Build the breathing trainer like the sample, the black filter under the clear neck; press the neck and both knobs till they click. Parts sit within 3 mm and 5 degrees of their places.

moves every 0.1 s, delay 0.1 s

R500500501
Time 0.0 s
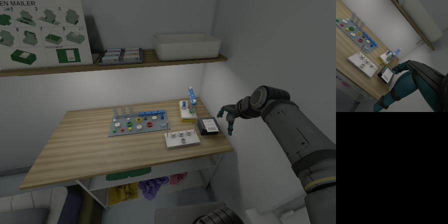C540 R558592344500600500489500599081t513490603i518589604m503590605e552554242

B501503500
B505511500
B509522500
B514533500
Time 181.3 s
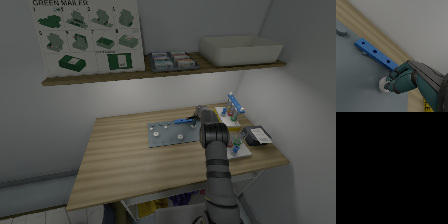C540 R547663417499600491508509599003t512532605i518548606m504546605e539582324

R527468466500507500500
R533465460500509500500
R536464456499510500500
R536464455499511500500i499493497
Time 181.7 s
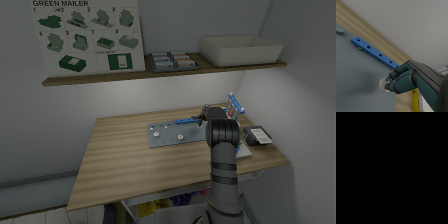C540 R555654407498600492515509599002t512532605i518548606m504546605e540572317

R537464454499511500500
R537464454500511499500
R536463455500511499500
R536463455500510500500
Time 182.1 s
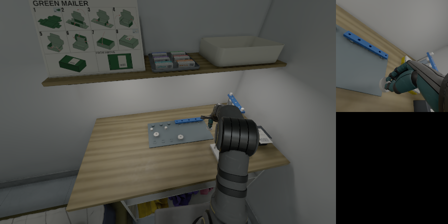C540 R568641391498600492528508596002t512532605i518548605m504546605e541558302

R535465456499510500500
R534467458499509500500
R528476465499507500500
R521489474499505500500
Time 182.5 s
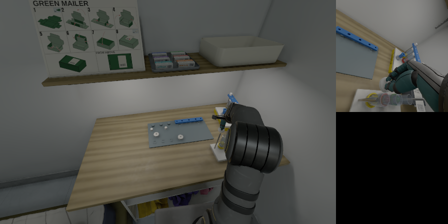C540 R578630378497600492538508592002t512532605i518548605m504546605e542552291

R514502484
R507509492499502500500
R503510498t503508498
R501509500
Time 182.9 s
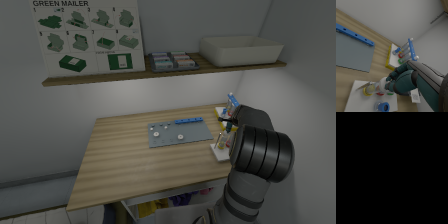C540 R582631373496600492540509591002t512532605i518548605m504546605e542551289

R500506500
R500504500
hold
hold
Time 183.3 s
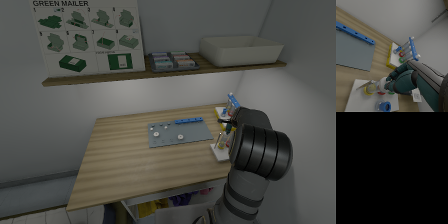C540 R582633373497600491540509591002t512532605i518548605m504546605e542551289

R500501501
hold
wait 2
R500503501
R499506501
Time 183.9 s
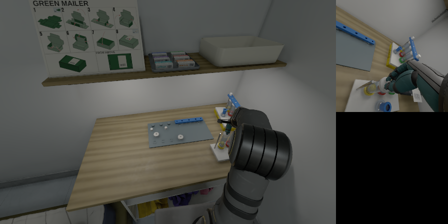C540 R582633373497600491540509591002t512532605i518548605m504546605e542551290

R499508501
R499509500
R500508500
R501508499
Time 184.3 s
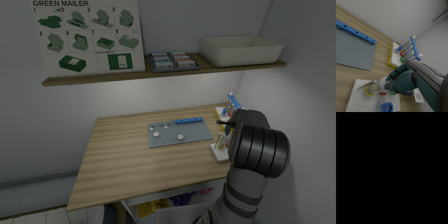C540 R582636374497600491540509591002t512532605i518547605m504546605e543552291

R501508499
R500510499
R500511500
R500513500
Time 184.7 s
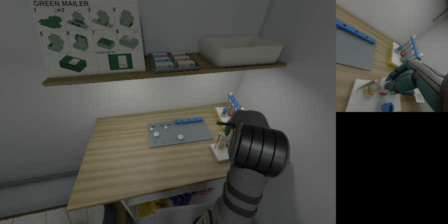C540 R582638377497600492540508591002t513532605i518547605m504545605e543553294

R500514499
R500514499
R500514499t501510497i499496499
hold
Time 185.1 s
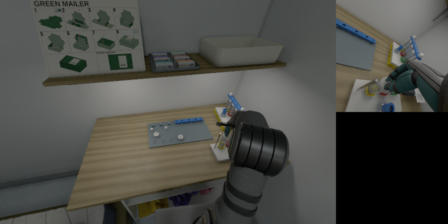C540 R582638377497600493540508591002t512531605i518546605m504545604e543553295

hold
R500508499
R500503499t501508498
R500501499t500503499i500499500
R500500499499500500500t500499500i500501500m500501500
Rt500499500i500501500m500502500
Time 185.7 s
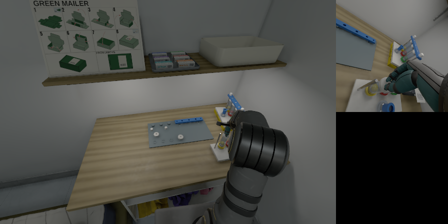C540 R582638377496600492540509591003t512530605i518546605m504545605e543553294

Rt500498500i500502500m500502500
Rt500498500i500503500m500503500
R500499500t501494499i500507500m500506500
R500492500t501492499i500512500m500509500
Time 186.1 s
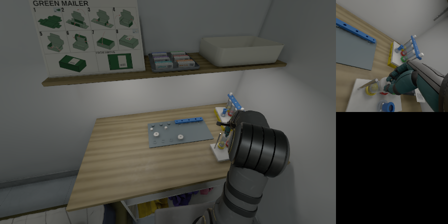C540 R582637373496600492540509591010t512527605i518549605m504549604e543552291

R499483501t501500499i500507500m500502500
R493471503500498500500t501498500i500506501m500504501
R485467506500495500500i500500501
R469480512500492500500
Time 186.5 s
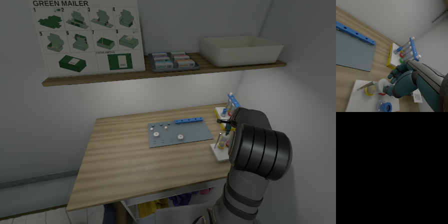C540 R580630374497600492539509592021t513523605i518558606m504555605e542551288

R455500517500489500500i500498500
R445518521500487500500
R441526522500486500500
R440529521500485500500
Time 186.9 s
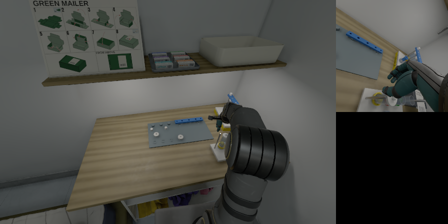C540 R567631379498600491528509595021t513522605i518556606m504556605e540551289

R440529520500485501500
R440529519500485501500
R439529519500485501500
R439529519500485500500
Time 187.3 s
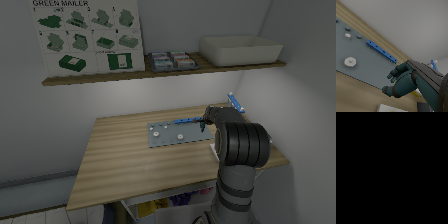C540 R548640385499600491512509599021t513522605i518556606m504556605e537553295

R440529518500485500500
R442528517501487500500
R448527515501489501500
R461527511501491501500
